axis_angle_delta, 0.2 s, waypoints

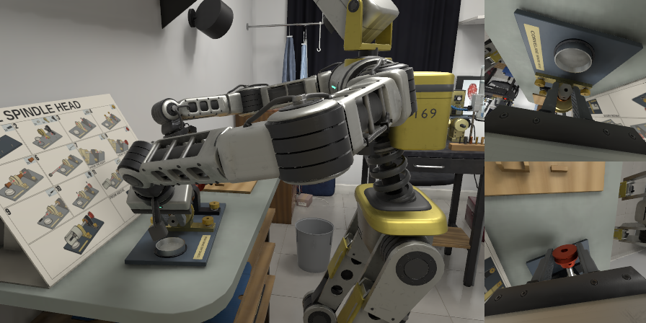R 465 -19 924, -34 -1 -94, -94 -4 34, 42. L 453 221 924, 3 -66 -75, 100 4 0, 25. Base. Camera 216 874 1229, 13 -96 -26, -99 -13 -2

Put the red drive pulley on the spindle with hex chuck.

right position: 0.0 0.1 0.0; rotation: 0.22 -0.78 0.59 0.2; gripper: 3.2
left position: 0.0 0.0 0.0; gripper: 1.5
base: 0.0 0.0 0.0
